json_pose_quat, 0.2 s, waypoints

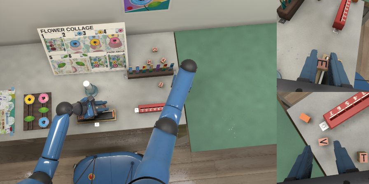R 492 -439 83, -32 12 -94, 37 93 0, 44. L 458 -61 102, 14 -72 -68, -98 -20 1, 25. Base. Camera 198 -206 1383, 24 -2 -97, -9 -100 0
{"right": {"position": [0.492, -0.439, 0.083], "rotation": [0.170, -0.184, -0.968, -0.031], "gripper": 0.044}, "left": {"position": [0.458, -0.061, 0.102], "rotation": [0.258, 0.709, -0.578, 0.309], "gripper": 0.025}, "base": [0.000, 0.000, 0.000]}

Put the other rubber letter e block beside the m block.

{"left": {"position": [0.434, -0.025, 0.103], "rotation": [0.287, 0.664, -0.623, 0.299], "gripper": 0.014}}
